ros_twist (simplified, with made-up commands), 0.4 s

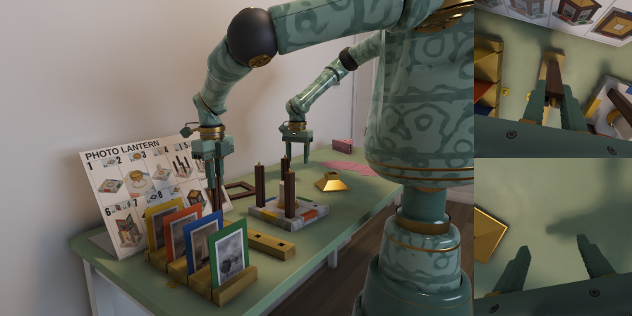R 400 -326 86, 1 1 -100, 97 -23 0, 62. L 510 176 139, 0 -1 -100, -33 -95 1, 19. Base. Camera 128 904 394, 39 -89 -23, -92 -39 -5

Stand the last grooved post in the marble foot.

right_twist: {linear: {x: 0.000, y: 0.000, z: 0.000}, angular: {x: 0.00, y: 0.00, z: 0.00}}
right_gripper: {position: 0.062}
left_twist: {linear: {x: 0.000, y: -0.001, z: 0.030}, angular: {x: 0.00, y: 0.00, z: 0.00}}
left_gripper: {position: 0.000}
cmd_vel: {linear: {x: 0.000, y: 0.000}, angular: {z: 0.000}}
